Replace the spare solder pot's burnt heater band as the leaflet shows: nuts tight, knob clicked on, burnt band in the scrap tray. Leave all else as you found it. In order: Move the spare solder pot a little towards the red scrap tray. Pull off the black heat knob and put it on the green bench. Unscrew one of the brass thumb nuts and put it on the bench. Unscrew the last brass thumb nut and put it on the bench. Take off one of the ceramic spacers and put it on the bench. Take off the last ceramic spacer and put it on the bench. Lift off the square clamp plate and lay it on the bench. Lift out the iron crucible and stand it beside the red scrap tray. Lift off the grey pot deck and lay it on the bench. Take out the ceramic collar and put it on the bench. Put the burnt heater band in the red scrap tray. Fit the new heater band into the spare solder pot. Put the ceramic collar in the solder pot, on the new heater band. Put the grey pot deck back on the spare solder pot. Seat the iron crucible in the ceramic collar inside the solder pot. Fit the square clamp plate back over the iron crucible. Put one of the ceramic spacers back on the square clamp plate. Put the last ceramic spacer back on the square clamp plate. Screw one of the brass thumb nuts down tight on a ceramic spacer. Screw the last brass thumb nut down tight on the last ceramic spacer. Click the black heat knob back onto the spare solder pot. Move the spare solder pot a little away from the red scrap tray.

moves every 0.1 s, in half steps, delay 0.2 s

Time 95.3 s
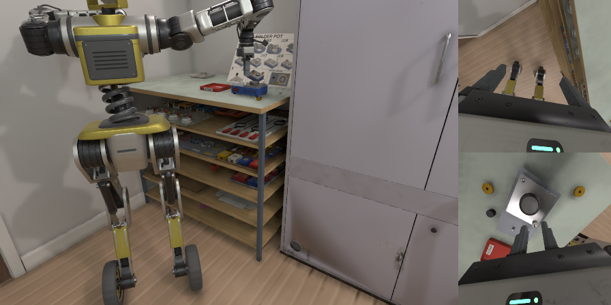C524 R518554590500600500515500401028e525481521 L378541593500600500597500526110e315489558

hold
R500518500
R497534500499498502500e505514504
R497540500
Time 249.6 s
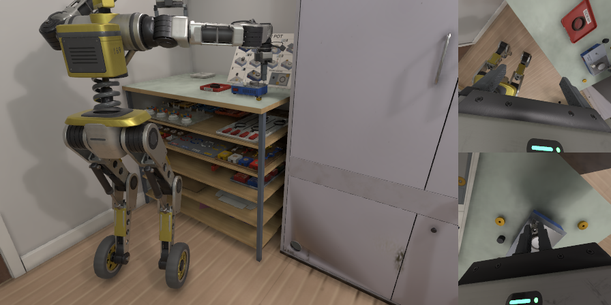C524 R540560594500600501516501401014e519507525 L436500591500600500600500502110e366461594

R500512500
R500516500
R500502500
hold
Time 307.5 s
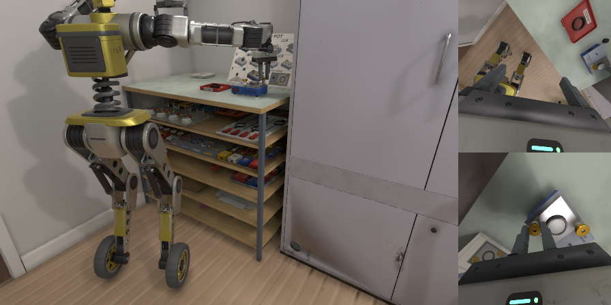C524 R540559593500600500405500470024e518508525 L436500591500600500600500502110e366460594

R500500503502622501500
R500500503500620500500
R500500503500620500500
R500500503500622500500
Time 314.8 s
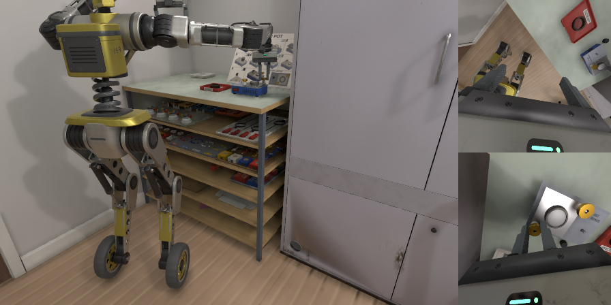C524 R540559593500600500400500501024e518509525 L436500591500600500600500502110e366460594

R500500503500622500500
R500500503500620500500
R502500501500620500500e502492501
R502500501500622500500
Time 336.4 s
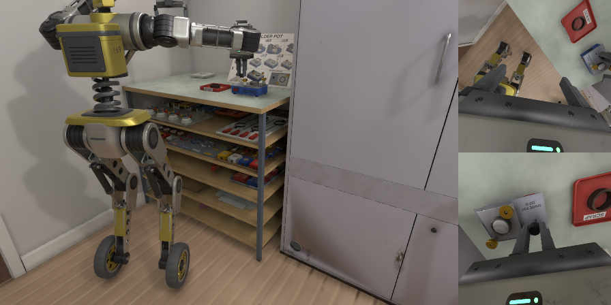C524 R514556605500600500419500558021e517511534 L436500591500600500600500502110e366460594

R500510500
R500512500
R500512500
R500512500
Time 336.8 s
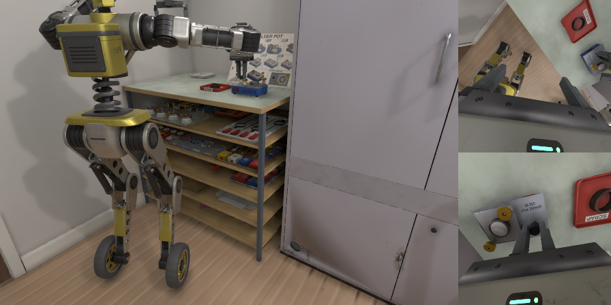C524 R514559605500600500419500558021e517512533 L436500591500600500600500502110e366460594

R500510500
R500512500
R500512500
R500510500
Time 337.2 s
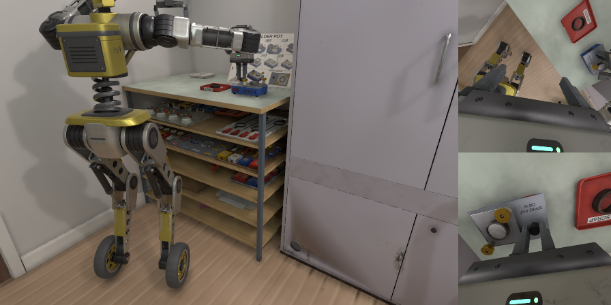C524 R514561605500600500419500558021e517512533 L436500591500600500600500502110e366460594

R500508500
hold
hold
R500508500
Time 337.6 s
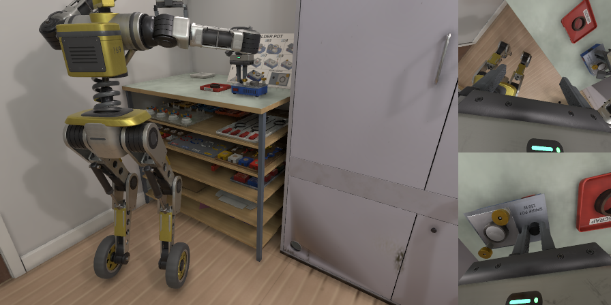C524 R514563605500600500419500558021e517513533 L436500591500600500600500502110e366460594

R500514500
R500520500
R500526500
hold
hold
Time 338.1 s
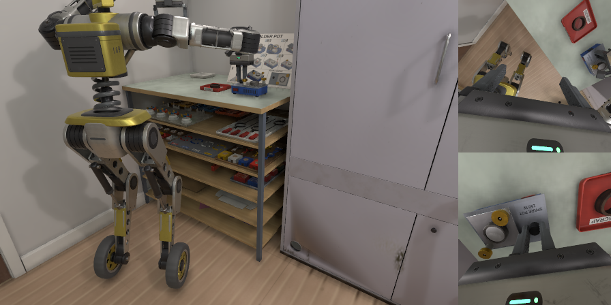C524 R514563605500600501419500558021e517513533 L436500590500600500600500502110e366460594

R500516500
R500506500
R500500500
R500496500
R500494500
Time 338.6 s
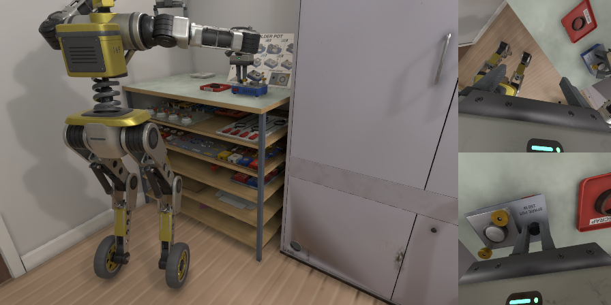C524 R514563605500600500419500558021e517513533 L436500591500600500600500502110e366460594

hold
hold
R500500500
hold
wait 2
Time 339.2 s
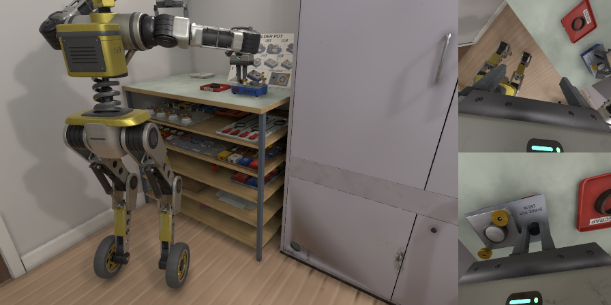C524 R514563605500600500419500558021e517513533 L436500591500600500600500502110e366460594

R500500500500500500515
hold
hold
hold
hold
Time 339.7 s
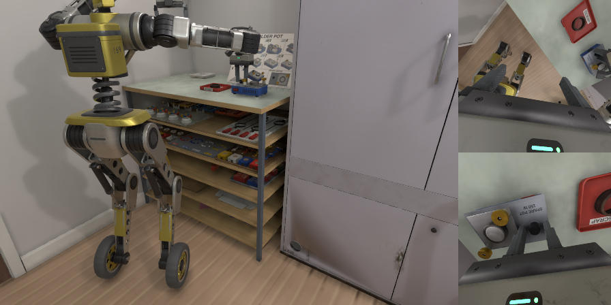C524 R514563605500600500419500558036e517513533 L436500591500600500600500502110e366460594

hold
R500474500
R501448498500500500522
R509436492500502500500
R519444482500504500500
R543470462500506500500
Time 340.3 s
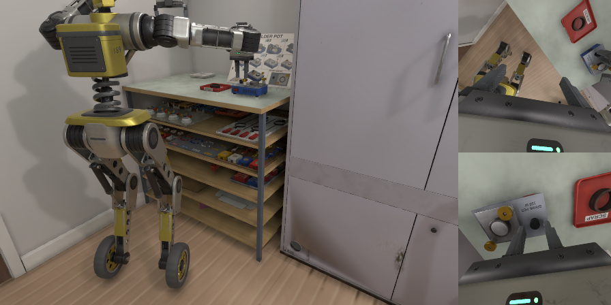C524 R514556604500600500419500558053e517512533 L436500591500600500600500502110e366460594

R561496446500508500500
R561518446500510500500
R547526458500510500500
R526518477
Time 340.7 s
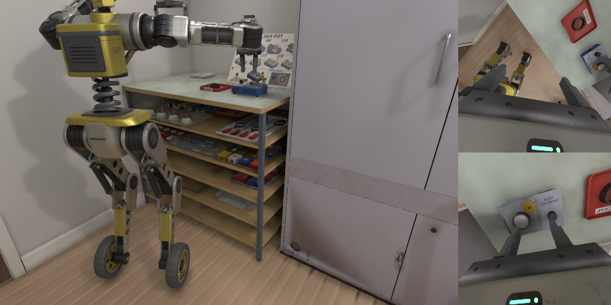C524 R524551596500600500422500562058e518508526 L436500591500600500600500502110e366460594

R509506492
hold
hold
R500500500
hold
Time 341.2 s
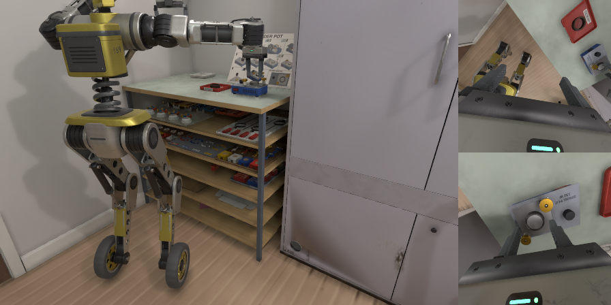C524 R528554591500600500424500565058e519506520 L436500591500600500600500502110e366460594

R500510500
R500528500
R500540500
R500540500
R500528500
R500514500
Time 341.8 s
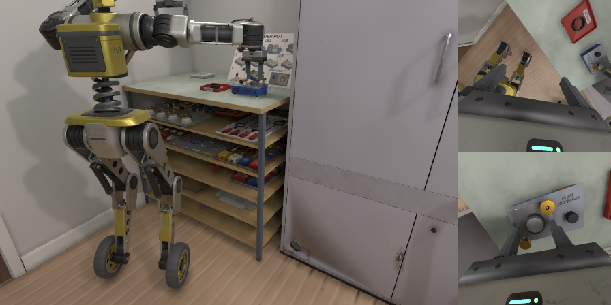C524 R528558591500600500424500565058e519506520 L436500591500600500600500502110e366460594

hold
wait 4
R500498503
hold
hold
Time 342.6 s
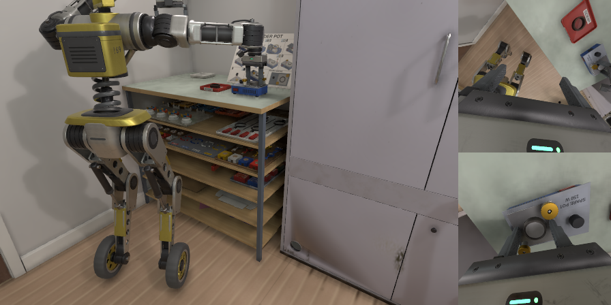C524 R528563591500600500424500565058e519507520 L436500591500600500600500502110e366460594

hold
R498500499500500500460
R498500499500500500460
R500500500500502500460
R500500500500500500490
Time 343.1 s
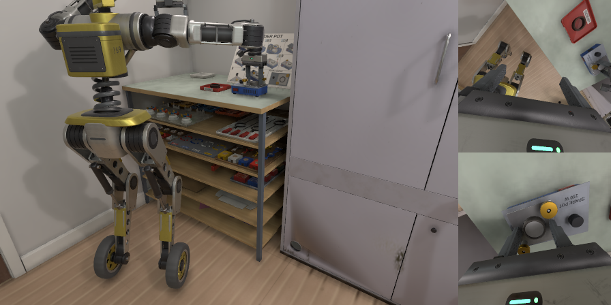C524 R528563592500600500424500565058e519507520 L436500591500600500600500502110e366460594

R500496500500500500490
R500488500500500500490
R500480500
R500474500
R499472502
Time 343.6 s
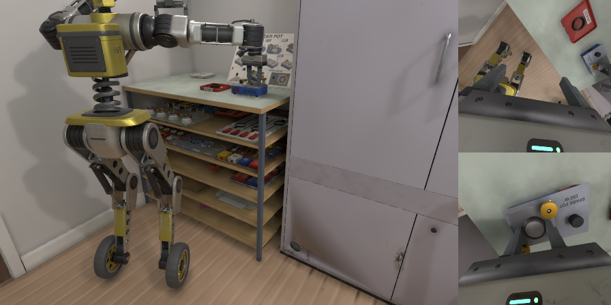C524 R528563592500600500424500565044e519507520 L437500591500600500600500502110e366460594

hold
R500480500
hold
R499486502503502502500
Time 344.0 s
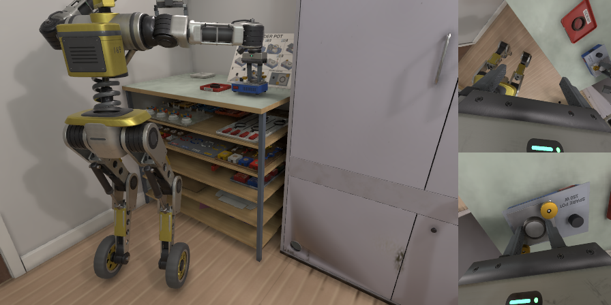C524 R528560592501600499424501565044e519507520 L437500591500600500600500502110e366460594

hold
hold
hold
R507480478
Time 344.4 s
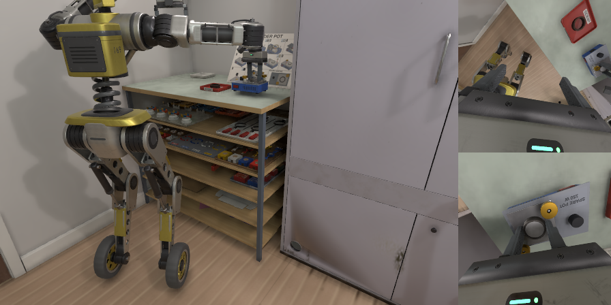C524 R529559592500600500425500566044e519506520 L437500591500600500600500502110e366460594

R518470455
R531470430
R537482419
R540498414500502503500
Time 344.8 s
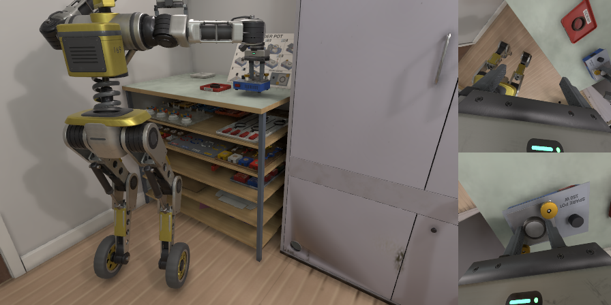C524 R531556586500600501424500565044e519504516 L437500591500600500600500502110e366460594

R535512421
R524524445
R510528472
R501516493
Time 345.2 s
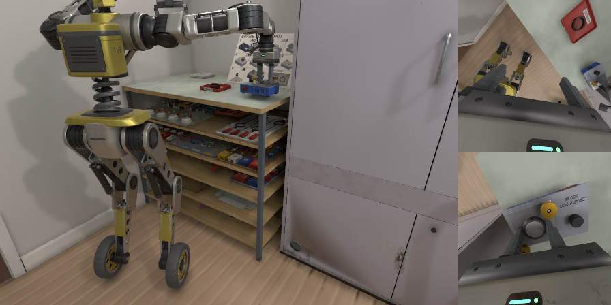C524 R539559569499600500425499566044e516494502 L437500591500600500600500502110e366460594

hold
hold
hold
R500500500501500498514
hold
